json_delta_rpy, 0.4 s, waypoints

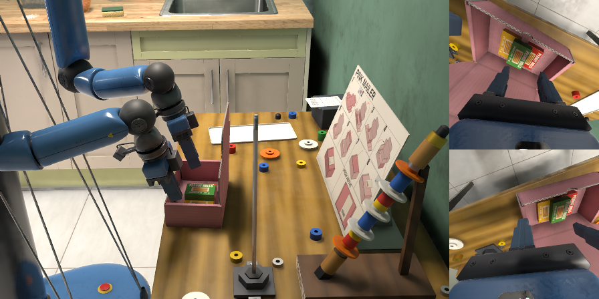R 393 -105 98, 26 16 -95, 0 99 17, 0. L 417 37 114, 34 -8 -94, -23 96 -16, 59. Base. Camera 600 -1089 753, -8 88 -48, 100 8 -2

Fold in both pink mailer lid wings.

{"right": {"position": {"x": 0.3, "y": -0.3, "z": 0.1}, "rotation": {"roll": 0.3, "pitch": 0.2, "yaw": 0.0}}, "left": {"position": {"x": 1.4, "y": 30.4, "z": 4.3}, "rotation": {"roll": -13.0, "pitch": 11.2, "yaw": 18.6}}, "base": {"forward": 0.2, "left": -0.1, "turn_left": 0.0}}
